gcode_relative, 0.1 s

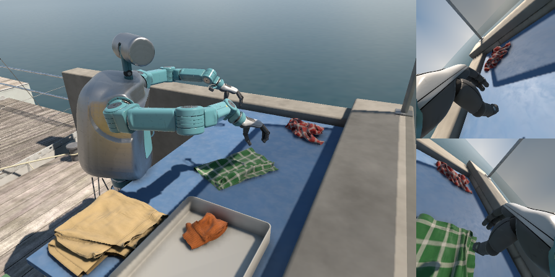R 640 -134 138, 21 2 -98, 97 9 21, 47, tips 15 16 124, 21 78 125, 4 78 125. L 616 329 137, 20 -2 -98, -98 8 -20, 48, tips 15 -16 124, 21 -79 125, 4 -78 125. Base. Camera 345 -1277 752, 6 89 -46, 100 -8 -3

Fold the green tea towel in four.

T1 G91 G1 X6.0 Y-0.8 Z-5.1 A-0.2 B1.0 C-1.0 S40.7
T1 M100 (thumb) -0.1 5.9 -0.2
T1 M100 (index) 0.6 -4.9 -0.7
T1 M100 (middle) -0.1 -4.6 0.0
T2 G91 G1 X0.0 Y0.0 Z0.0 A0.0 B0.0 C0.0 S48.1
